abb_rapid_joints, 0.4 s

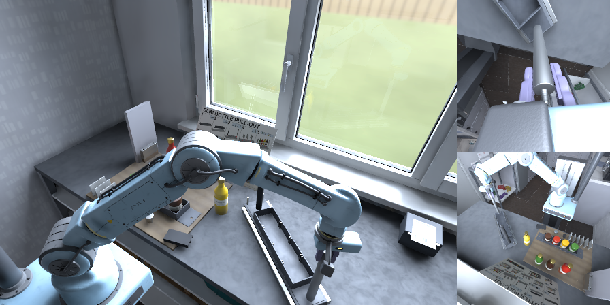R joints 50 47 -13 69 -11 77 -112, 407 -525 251, 0 0 -100, 46 -89 0, 25. Torso joints 587. Base. Camera -80 -539 886, 69 43 -58, 54 -84 1
MoveAbsJ [49.6,47.2,-13.4,69.2,-10.9,76.6,-112.1], vmax, fine, tool0;
g_MoveTo 24.7;
Set_torso [587.3];
Set_base [0.0,0.0,0.0];

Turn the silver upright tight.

MoveAbsJ [42.0,50.0,-27.7,67.4,-0.7,80.3,-67.6], vmax, fine, tool0;
g_MoveTo 0.0;
Set_base [0.0,-0.2,0.0];
